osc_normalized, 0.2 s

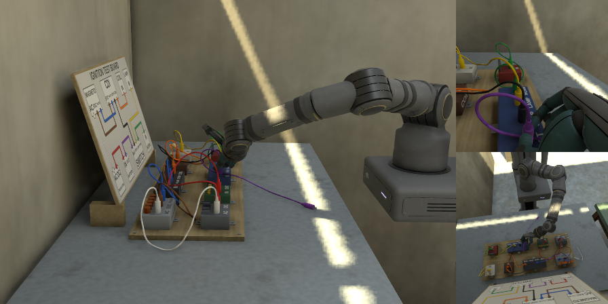R 567 -86 61, 52 -37 -77, -57 -82 1, 3, tips 16 27 91, 16 48 92, 6 37 53. Base. Camera 535 1271 470, 1 -97 -26, -100 -1 1

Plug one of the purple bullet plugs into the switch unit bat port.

[-0.001, 0.000, -0.003, 0.000, 0.000, 0.000, 1.00, 0.000, 0.000, 0.000, 0.000, 0.000, 0.000, 0.000, 0.000, 0.000, 0.000, 0.000, 0.000]
